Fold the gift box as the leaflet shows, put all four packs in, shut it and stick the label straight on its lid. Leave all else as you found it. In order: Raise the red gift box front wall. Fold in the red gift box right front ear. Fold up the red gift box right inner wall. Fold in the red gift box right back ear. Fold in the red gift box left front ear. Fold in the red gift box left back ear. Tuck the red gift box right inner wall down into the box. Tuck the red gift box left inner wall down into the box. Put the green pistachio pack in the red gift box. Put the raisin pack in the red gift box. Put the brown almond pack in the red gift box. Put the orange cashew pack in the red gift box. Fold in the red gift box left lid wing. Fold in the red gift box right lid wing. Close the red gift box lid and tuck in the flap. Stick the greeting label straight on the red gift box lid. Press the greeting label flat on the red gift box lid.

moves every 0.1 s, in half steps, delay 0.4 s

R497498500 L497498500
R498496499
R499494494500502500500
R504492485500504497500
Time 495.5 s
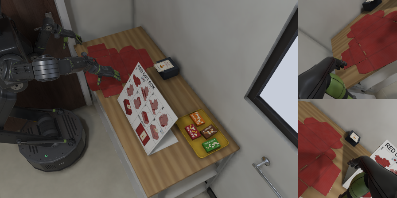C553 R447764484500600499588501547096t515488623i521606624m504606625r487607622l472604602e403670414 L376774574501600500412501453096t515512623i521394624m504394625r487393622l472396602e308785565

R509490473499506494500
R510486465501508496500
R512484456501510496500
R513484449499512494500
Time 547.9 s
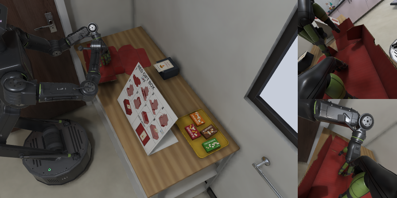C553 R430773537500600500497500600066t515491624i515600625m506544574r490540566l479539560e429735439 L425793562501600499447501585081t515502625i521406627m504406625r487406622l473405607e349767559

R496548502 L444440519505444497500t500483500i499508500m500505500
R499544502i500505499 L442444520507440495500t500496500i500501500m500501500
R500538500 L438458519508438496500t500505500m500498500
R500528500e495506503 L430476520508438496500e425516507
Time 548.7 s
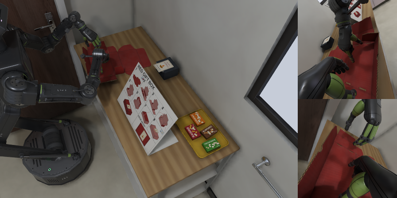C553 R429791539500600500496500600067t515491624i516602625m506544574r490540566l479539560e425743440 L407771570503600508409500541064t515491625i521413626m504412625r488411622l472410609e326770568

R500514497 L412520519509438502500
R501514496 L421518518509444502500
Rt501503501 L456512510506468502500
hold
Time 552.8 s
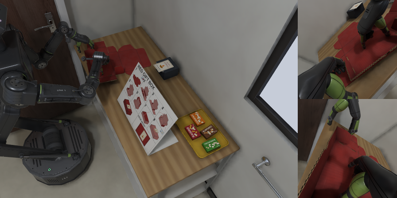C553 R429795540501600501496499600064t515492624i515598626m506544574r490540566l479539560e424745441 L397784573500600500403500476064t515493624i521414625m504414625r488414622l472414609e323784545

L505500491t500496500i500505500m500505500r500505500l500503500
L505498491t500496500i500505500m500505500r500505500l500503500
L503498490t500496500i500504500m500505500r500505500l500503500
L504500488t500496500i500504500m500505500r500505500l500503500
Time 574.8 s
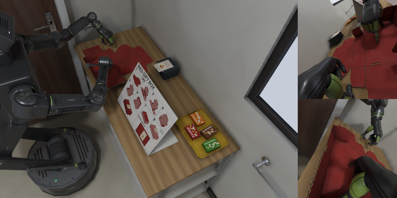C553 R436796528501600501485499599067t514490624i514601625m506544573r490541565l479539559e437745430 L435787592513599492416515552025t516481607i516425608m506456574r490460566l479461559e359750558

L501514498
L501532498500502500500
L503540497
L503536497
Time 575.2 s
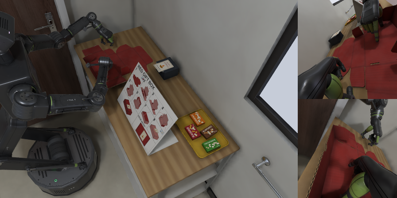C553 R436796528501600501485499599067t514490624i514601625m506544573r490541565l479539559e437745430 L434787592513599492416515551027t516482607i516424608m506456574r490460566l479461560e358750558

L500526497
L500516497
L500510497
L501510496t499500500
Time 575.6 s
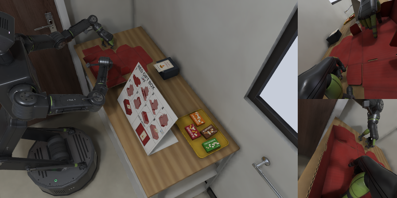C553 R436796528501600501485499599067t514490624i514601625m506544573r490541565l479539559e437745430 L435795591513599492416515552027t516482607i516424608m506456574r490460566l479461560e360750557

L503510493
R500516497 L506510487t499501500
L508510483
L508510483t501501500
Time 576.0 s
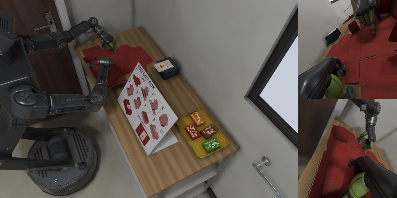C553 R436796528501600501485499599066t514491624i514601625m506544573r490541565l479539559e437745430 L435798592513599492416515552027t516482606i516424608m506456574r490460566l479461560e360750557

L507510485
L505508484t502501500
L504502485t503500500
L504494488
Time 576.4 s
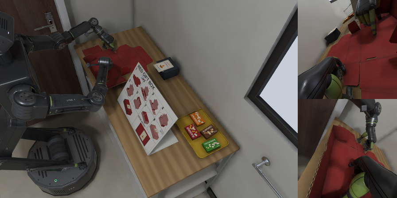C553 R436796528501600501485499599067t514490624i514600625m506544573r490541565l479539559e437745430 L436798590513599493416515552028t514483606i516424608m506456574r490460566l479461560e361751556

L503484490t505499500
L504474488
L505466484t506498499
L509460479
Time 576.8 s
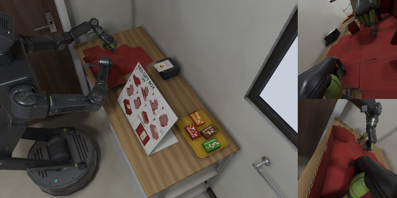C553 R436796529501600501485499599067t514489623i514600626m506544573r490541565l479539559e437745430 L437797589512599493416514552029t513484607i516424608m506456574r490460566l479461560e360752555

L514460470t506497498
L517464463t507497498
L522470456
L523472459t501500500
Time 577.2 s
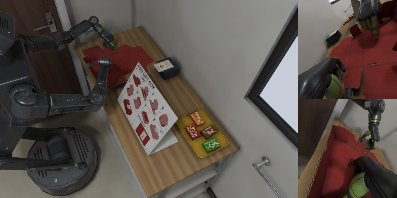C553 R436796529501600501485499599067t514489623i515600626m506544573r490541565l479539559e437745430 L438791588513599493416515552029t514484607i516424608m506456574r490460566l479461560e360752556

L523478459t497501501
L525488456t496501501
L525502456t497501500
L526514455
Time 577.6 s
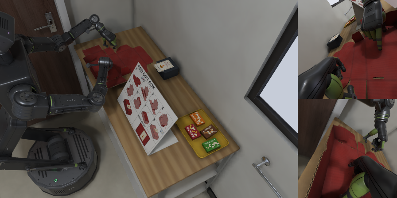C553 R436796528500600501485499599067t514489623i514600625m506544573r490541565l479539559e437745430 L442784580513599492416515552026t520481606i516424608m506456574r490460566l479461560e361754553

L523526459
L520532462
L517540470
L514542473
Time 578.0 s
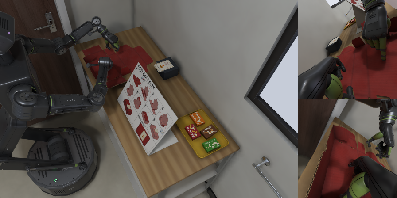C553 R436796528500600501485499599067t514489623i514600625m506544573r490541565l479539559e437745430 L447784570513599492416515552027t516482606i516424608m506456574r490460566l479461560e363757549

L509536482
L506524489
L501512496
hold
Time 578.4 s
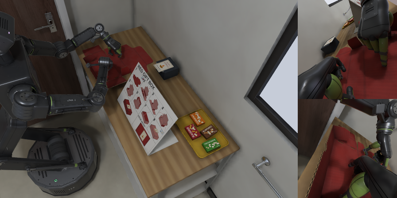C553 R436796528501600501485499599067t514489623i514600625m506544573r490541565l479539559e437745430 L451793563513599492416515552028t516482606i516424608m506456574r490460566l479461560e363761545

hold
hold
hold
L492480517
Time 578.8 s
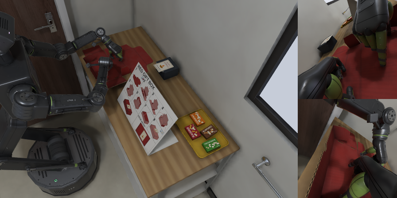C553 R436796528501600501485499599067t514489623i514600625m506544573r490541565l479539559e437745430 L452796562513599492416515552028t516482606i516424608m506456574r490460566l479461560e364762544

L480464538500502500500
L465468559
L455482574
L452490582
L452496579
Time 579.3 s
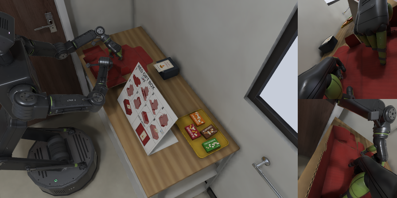C553 R436796528500600501485499599067t514489623i514600625m506544573r490541565l479539559e437745430 L450792566513599492416515553028t516482606i516424608m506456574r490460566l479461560e363760546

L457506573
L466516558
L481524531
L494528508
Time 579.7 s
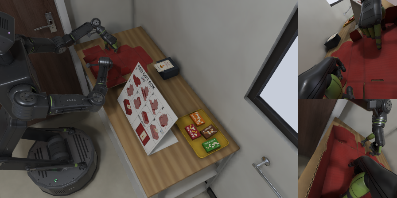C553 R436796528501600501485499599068t514489623i514600625m506544573r490541565l479539559e437745430 L440790584513599492417516553028t516482606i516424608m506456574r490460566l479461560e360753554

L500530497
L501526496
L501516496
hold
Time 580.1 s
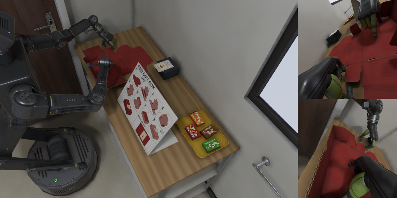C553 R436796528501600501485499599068t514489623i514600625m506544573r490541565l479539559e437745430 L435796592513599491417516553028t516482606i516424608m506456574r490460566l479461560e361748557

hold
L501510493
L503508490t500501501
L504506488
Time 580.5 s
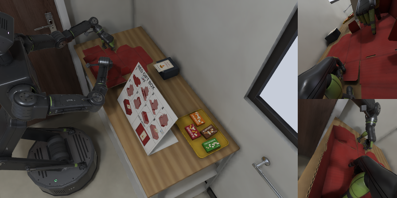C553 R436796528501600501485499599067t514489623i514600625m506544573r490541565l479539559e437745430 L435798592513599492416515553027t516482606i516423608m506456574r490460566l479461560e362748557

L506504487
L505502484t501501500
L505502484498500499500
L505500484
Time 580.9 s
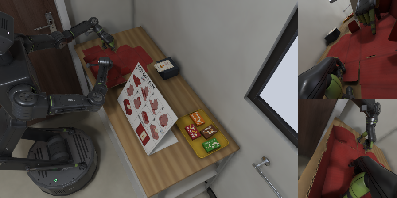C553 R436796528501600501485499599067t514489623i514600625m506544573r490541565l479539559e437745430 L436798591513599493416515553028t515483607i516423608m506456574r490460566l479461560e361749557

L506500487
L504496488
L502492494
L501488496
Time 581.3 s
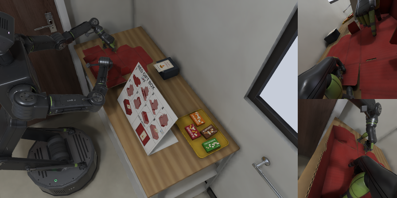C553 R436796528500600501485499599068t514489623i514600625m506544573r490541565l479539559e437745430 L437797589513599492417515553028t516483607i516423608m506456574r490460566l479461560e361751555

L500486497t500499500
L501480496
L503474493
L504468488
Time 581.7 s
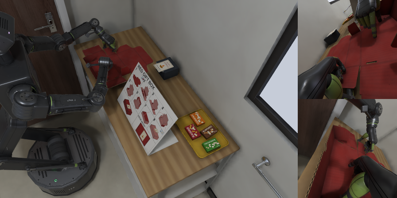C553 R436796528500600501485499599068t514489623i514600625m506544573r490541565l479539559e437745430 L438796587513599492417516553029t516483607i516423608m506456574r490460566l479461560e360752555

L508464483
L512464479
L515466471
L519470467t500500499
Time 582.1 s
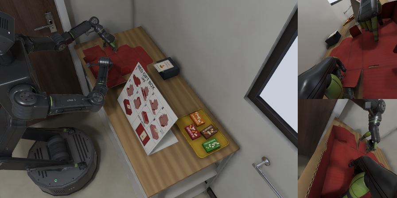C553 R436796528500600501485499599068t514489623i514600625m506544573r490541565l479539559e437745430 L438791586513599492417516553028t516483607i516423608m506456574r490460566l479461560e360753555

L522476464
L523484459
L522494456
L524504458
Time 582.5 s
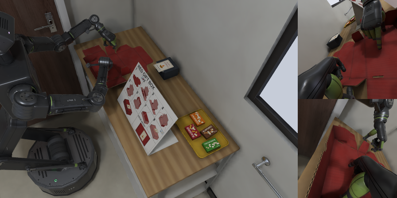C553 R436796528500600501485499599068t514489623i514600625m506544573r490541565l479539559e437745430 L442785581513599492416516553028t516483607i516423608m506456574r490460566l479461560e360754554

L524514458
L521524461
L519532464
L515538471t500501500
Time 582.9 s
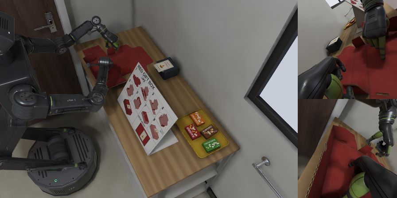C553 R436796528501600501485499599068t514489623i514600625m506544573r490541565l479539559e437745430 L447783572513599492417516553028t516482606i516423608m506456574r490460566l479461560e362756550

L513540474
L508534483
L505526491
L502514494
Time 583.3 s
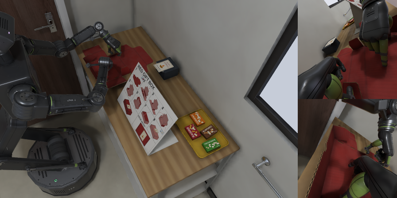C553 R436796528500600501485499599068t514489623i514600625m506544573r490541565l479539559e437745430 L451790564513599492417516553027t516482606i516423608m506456574r490460566l479461560e364760546

L500506497
hold
hold
L494470511
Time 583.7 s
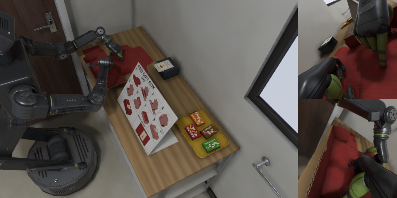C553 R436796528501600501485499599068t514489623i514600625m506544573r490541565l479539559e437745430 L452795562514599492416516553028t516483606i516423608m506456574r490460566l479461560e364761544

L484434523
L472412534
L461414535500504500500
L460428534510522500500
L461446530522542502500
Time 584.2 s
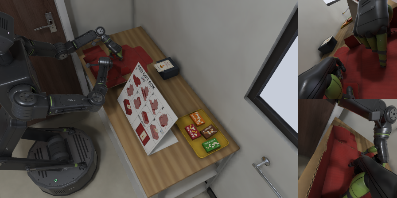C553 R436796528500600501485499599068t514489623i514600625m506544573r490541565l479539559e437745430 L451791564513599492417515553028t516483606i516423608m506456574r490460566l479461560e364760547

L460456527526552503500
L463460524526552503500
L479476514516532503500
L492490504
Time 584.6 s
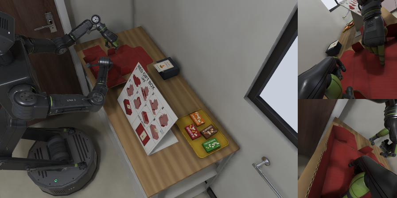C553 R436796528501600501485499599068t514489623i514600625m506544573r490541565l479539559e437745430 L443775571513599496423512563028t516483606i516423608m506456574r490460566l479461560e362752554

hold
L501498498500500500500
hold
hold
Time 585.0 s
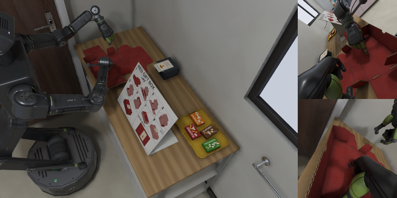C553 R436796528501600501485499599068t514489623i514600625m506544573r490541565l479539559e437745430 L437768576512599507445500583028t516483606i516423608m506456574r490460566l479461560e363746558

hold
hold
Lt501500501i500499502
Lt502504508i499493510
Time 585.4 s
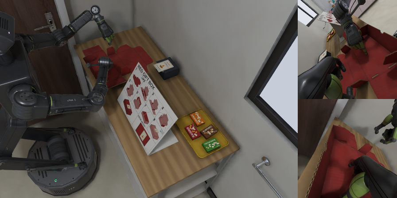C553 R436796528501600501485499599068t514489623i514600625m506544573r490541565l479539559e437745430 L437768576511599507445500583028t516483607i516423608m506456574r490460566l479461560e363745558

Lt503513515i498483516
Lt498523515i499478513
Lt497523509i501483506
Lt498516502
Lt499507499i501495499
Lt500503499i500497499
hold
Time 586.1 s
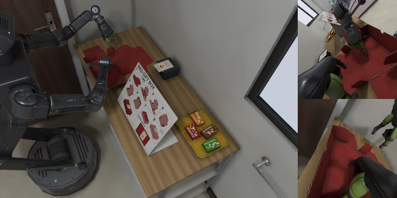C553 R436796528501600501485499599068t514489623i514600625m506544573r490541565l479539559e437745430 L437768576511599507445500583062t516505624i515399625m506456574r490460566l479461560e363745558

hold
hold
hold
Lt500498501i500501500
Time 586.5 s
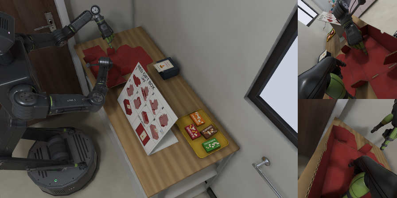C553 R436796528501600501485499599068t514489623i514600625m506544573r490541565l479539559e437745430 L437768576511599507445500583072t516512623i515394624m506456574r490460566l479461560e363745558

Lt499483502i499511502
L501502498i500512501
L501504498t500487500i500515501
Lt500492499i500512500
L498502499t500489499i500512500
L498502499t500486500i500512500
L500502500t500487500i500512500
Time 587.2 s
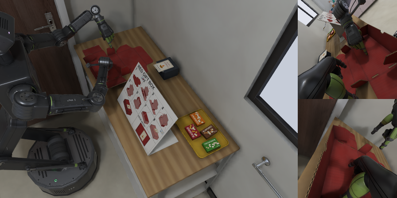C553 R436796528501600501485499599068t514489623i514600625m506544573r490541565l479539559e437745430 L437769576512599507445500583051t515497625i515406625m506456574r490460566l479461560e363746557

L501502498t500490500i500511500
L501504498t500494500i500505500
Lt500499500i500504500
L498502499t500502500i500501500
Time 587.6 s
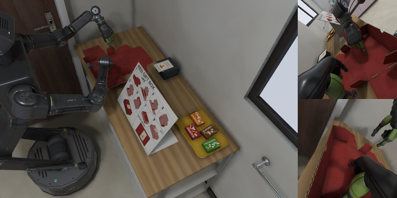C553 R436796528501600501485499599068t514489623i514600625m506544573r490541565l479539559e437745430 L437769576512599507445500583030t515484624i515422625m506456574r490460566l479461560e363746557

L500502497t500497499i500507499m500500499r500500499l500500499
L501502498t500498500i500501500m499500500r500500499l501500500
L501504498t500496499i500505499l500500499
L500512500t500500501i500498500m500500501r500500501l501500500
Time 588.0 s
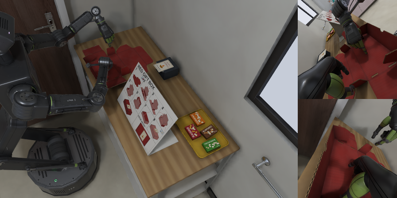C553 R436796528500600501485499599068t514489623i514600625m506544573r490541565l479539559e437745430 L438770577511599507445500583019t515477624i515430626m507456574r490460566l479461560e363746557

L500520500
L503522500l500500501
R499518494497500500500 L503522500
R499520494496500499500 L503522500
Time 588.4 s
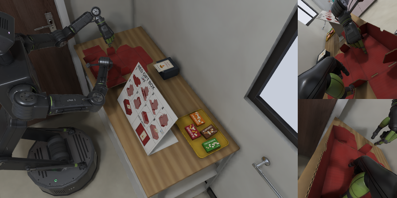C553 R436796528501600501485499599068t514489623i514600625m506544573r490541565l479539559e437745430 L438772577512599507445500583015t515475624i515434625m506456574r490460565l479461559e363747557

R498522496 L503520500
R498522496496500499500 L503520500
L502522501
L502514501
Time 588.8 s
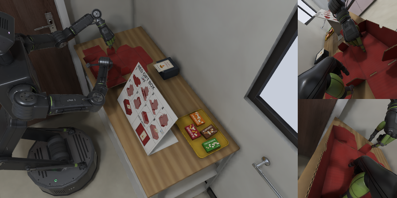C553 R436796528500600501485499599068t514489623i514600625m506544573r490541565l479539559e437745430 L438777577511599507445500583017t515476625i515431625m506456574r490460567l478461560e363748556

hold
hold
hold
Lt500493499i499503500
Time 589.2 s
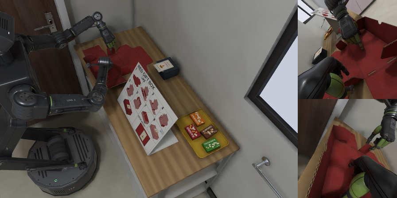C553 R436796528501600501485499599067t514489623i514600625m506544573r490541565l479539559e437745430 L439782577511599507445500583017t515476625i515431625m506456574r490460567l478461560e363749556

hold
Lt500494500i500504500
Lt500497500i500504500
Lt500497500i500504500
Lt500496500i500504500
Lt500496500i501504500
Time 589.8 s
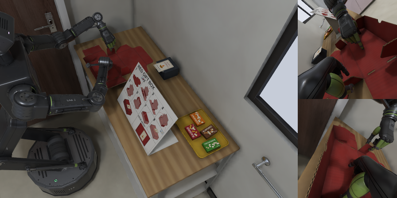C553 R436796528501600501485499599067t514489623i514600625m506544573r490541565l479539559e437745430 L439782577511599507445500583010t515470624i515433625m506456574r490460567l478461560e363749556

Lt500496500i501504500
Lt500496500i501504500
Lt500496500i500504500
Lt500496500i500504500
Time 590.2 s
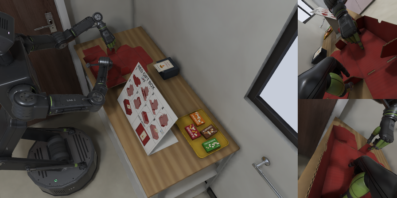C553 R436796528501600501485499599067t514489623i514600625m506544573r490541565l479539559e437745430 L439782577511599507445500583004t515466624i515438625m506456574r490460567l478461560e363749556

Lt500496500i500504500
Lt500496500i501505500
Lt500498500i500502500
Lt501488495i502511495m500500498r500500498l501500498
